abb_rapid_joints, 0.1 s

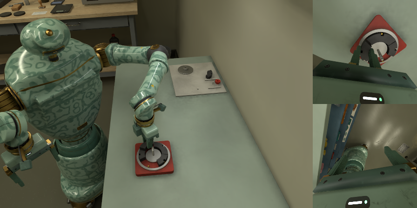R joints 129 62 -90 122 -115 126 -163, 434 -269 130, 0 0 -100, 0 -100 0, 110. L joints 120 20 -100 83 136 -105 169, 575 77 58, 0 0 -100, 96 -28 0, 24. Torso joints 182. Base. Camera 992 -273 748, -53 52 -67, 73 68 -4
T_ROB_R: MoveAbsJ [128.8,62.3,-89.9,122.5,-114.7,126.3,-162.6], vmax, fine, tool0;
T_ROB_R: g_MoveTo 110.0;
T_ROB_L: MoveAbsJ [120.2,19.6,-99.7,83.5,136.5,-104.8,168.9], vmax, fine, tool0;
T_ROB_L: g_MoveTo 24.3;
Set_torso [181.7];
Set_base [0.0,0.0,0.0];

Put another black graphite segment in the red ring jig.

T_ROB_L: MoveAbsJ [119.4,19.4,-99.9,83.3,135.5,-104.1,168.6], vmax, fine, tool0;
T_ROB_L: g_MoveTo 18.6;
Set_base [-0.1,0.0,0.0];
